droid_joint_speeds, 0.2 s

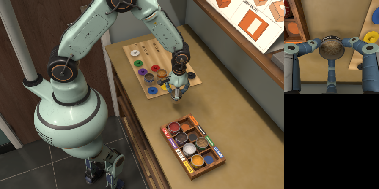R joints 48 35 111 6 33 -84, 309 -350 121, 0 1 -100, 86 51 0, 48, tips 0 -32 146, 28 16 146, -28 16 146. Torso joints 322. Base. Camera -447 -759 1090, 51 42 -75, 60 -80 -4

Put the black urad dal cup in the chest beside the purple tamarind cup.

[0.47, 0.12, -0.23, 0.05, 0.09, -0.23, 0.77, 0.000, 0.000, 0.000, 0.000, 0.000, 0.000, 0.000, 0.000, 0.000, 0.000, 0.000, 0.000, 0.00]
